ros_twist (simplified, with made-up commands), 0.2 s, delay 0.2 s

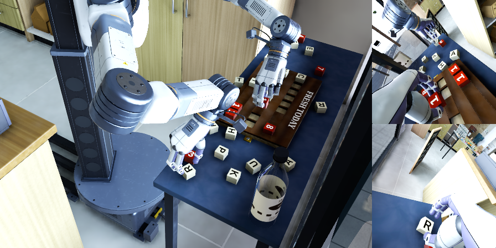R 273 -428 802, 0 0 -100, -81 -59 0, 38, tips 15 20 124, 24 73 125, 6 73 125, -10 41 66, -21 39 60. L 504 -180 829, 5 -11 -99, 48 87 -8, 26, tips 15 -25 124, 24 -67 125, 6 -66 124, -11 -43 56, -22 -42 51. Base. Camera 257 -1086 1588, 1 72 -69, 100 1 3

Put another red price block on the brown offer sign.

right_twist: {linear: {x: 0.000, y: 0.000, z: 0.000}, angular: {x: 0.00, y: 0.00, z: 0.00}}
right_gripper: {position: 0.038}
right_thumb: {thumb_x: 0.000, thumb_y: 0.000, thumb_z: 0.000}
right_index: {index_x: 0.000, index_y: 0.000, index_z: 0.000}
right_middle: {middle_x: 0.000, middle_y: 0.000, middle_z: 0.000}
right_ring: {ring_x: 0.000, ring_y: 0.000, ring_z: 0.000}
right_little: {little_x: 0.000, little_y: 0.000, little_z: 0.000}
left_twist: {linear: {x: -0.016, y: -0.012, z: -0.005}, angular: {x: 0.01, y: 0.01, z: -0.11}}
left_gripper: {position: 0.010}
left_thumb: {thumb_x: 0.000, thumb_y: 0.000, thumb_z: 0.000}
left_index: {index_x: 0.000, index_y: 0.000, index_z: 0.000}
left_middle: {middle_x: 0.000, middle_y: 0.000, middle_z: 0.000}
left_ring: {ring_x: 0.000, ring_y: 0.000, ring_z: 0.000}
left_little: {little_x: 0.000, little_y: 0.000, little_z: 0.000}
cmd_vel: {linear: {x: 0.000, y: 0.000}, angular: {z: 0.00}}
